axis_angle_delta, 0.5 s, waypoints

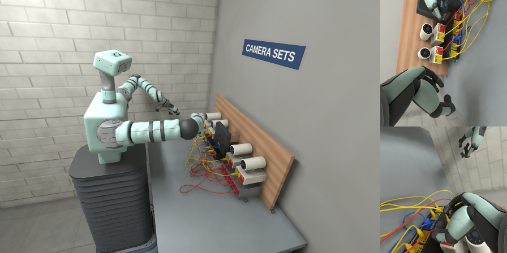R 529 44 159, 39 0 -92, 0 100 0, 12, tips 15 23 90, 15 56 92, 5 37 61. L 407 305 193, 20 44 -88, -91 42 0, 11, tips 14 -23 90, 14 -57 91, 6 -36 62. Base. Camera 175 -907 779, 25 84 -48, 96 -26 5

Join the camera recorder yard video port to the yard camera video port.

right position: -1.7 -12.2 0.5; rotation: -0.12 -0.10 -0.99 3.6; gripper: 1.2; thumb: 0.0 0.0 0.0; index: 0.1 0.0 0.0; middle: 0.0 0.0 0.0
left position: 0.1 -0.1 0.0; rotation: 0.97 0.19 0.17 0.1; gripper: 1.2; thumb: 0.0 0.1 0.0; index: 0.0 0.0 0.0; middle: 0.0 0.0 0.0
base: 0.0 0.0 0.0
